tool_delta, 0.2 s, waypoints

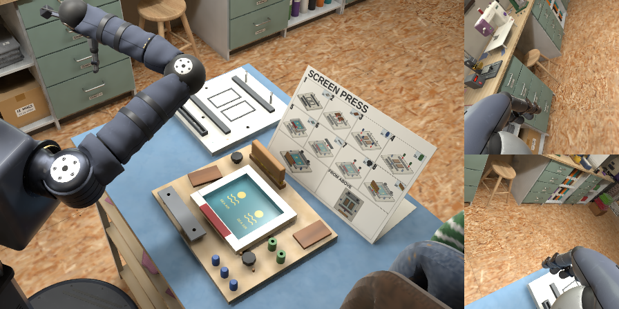R -349 796 1135, 0 100 0, 35 0 94, 96, tips 15 -12 123, 21 106 124, 4 106 125, -13 107 122, -28 104 102. L -750 750 1260, 0 100 0, -35 0 -94, 96, tips 15 12 123, 21 -106 124, 4 -106 125, -13 -107 122, -28 -104 102. Base. Camera 1933, 0 72 69, 100 0 0

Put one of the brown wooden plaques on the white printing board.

R500497498499500500500 L500503499501500500500 B503500499
